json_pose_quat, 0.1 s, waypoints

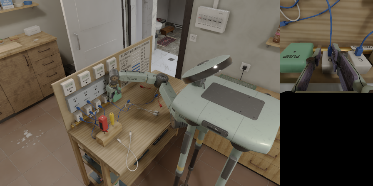R 808 62 926, 24 0 -97, 1 100 0, 27. Base. Camera -125 860 1919, 49 -62 -62, -78 -63 1
{"arm": {"position": [0.808, 0.062, 0.926], "rotation": [0.123, 0.004, 0.992, -0.001], "gripper": 0.027}, "base": [0.000, 0.000, 0.000]}

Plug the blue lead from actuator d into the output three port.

{"arm": {"position": [0.784, 0.014, 0.931], "rotation": [0.122, 0.072, 0.990, -0.010], "gripper": 0.028}}
